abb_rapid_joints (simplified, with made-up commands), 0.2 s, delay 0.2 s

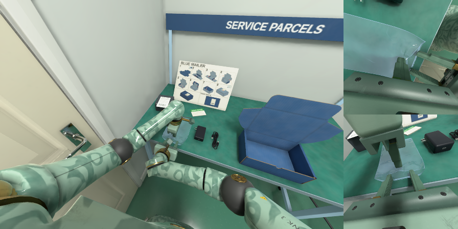R joints 50 -15 -100 61 15 -100 -44, 483 119 15, 89 -7 -45, -8 -100 0, 47. L joints 47 6 -37 70 71 -125 -18, 529 116 23, 0 1 -100, -100 8 0, 0. Torso joints 349. Base. Head 16 45. Camera 140 22 589, 68 20 -70, 28 -96 0
T_ROB_R: MoveAbsJ [49.7,-14.8,-99.8,60.5,14.7,-100.0,-43.9], v10, fine, tool0;
T_ROB_R: g_MoveTo 46.6;
T_ROB_L: MoveAbsJ [46.5,6.2,-37.2,70.1,71.1,-125.4,-18.1], v10, fine, tool0;
T_ROB_L: g_MoveTo 0.0;
Set_torso [349.3];
Set_base [0.0,0.0,0.0];
Set_head [16.0,44.7];

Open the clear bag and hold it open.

T_ROB_R: MoveAbsJ [49.7,-14.9,-99.8,60.2,15.0,-99.6,-44.1], v10, fine, tool0;
T_ROB_R: g_MoveTo 46.7;
T_ROB_L: MoveAbsJ [47.5,5.7,-37.1,68.2,71.2,-124.9,-19.0], v40, fine, tool0;
T_ROB_L: g_MoveTo 28.0;
Set_base [0.0,-0.1,0.0];
Set_head [15.9,44.7];
